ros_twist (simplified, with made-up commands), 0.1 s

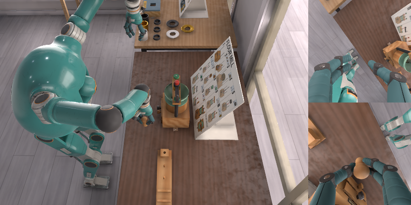R 439 -110 89, 0 0 -100, -86 50 0, 13, tips 0 -15 144, 12 15 146, -12 16 146. L 388 243 351, -1 -1 -100, 80 -60 0, 39, tips 0 29 145, 12 -28 146, -12 -28 146. Base. Camera 549 -874 1221, -5 62 -79, 100 3 -3

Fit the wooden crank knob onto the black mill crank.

right_twist: {linear: {x: 0.083, y: 0.003, z: 0.230}, angular: {x: 0.00, y: -0.02, z: -0.45}}
right_gripper: {position: 0.000}
right_thumb: {thumb_x: 0.000, thumb_y: 0.000, thumb_z: 0.000}
right_index: {index_x: 0.000, index_y: 0.000, index_z: 0.000}
right_middle: {middle_x: 0.000, middle_y: 0.000, middle_z: 0.000}
left_twist: {linear: {x: 0.000, y: 0.000, z: 0.000}, angular: {x: 0.00, y: 0.00, z: 0.00}}
left_gripper: {position: 0.039}
left_thumb: {thumb_x: 0.000, thumb_y: 0.000, thumb_z: 0.000}
left_index: {index_x: 0.000, index_y: 0.000, index_z: 0.000}
left_middle: {middle_x: 0.000, middle_y: 0.000, middle_z: 0.000}
cmd_vel: {linear: {x: 0.000, y: 0.000}, angular: {z: 0.00}}
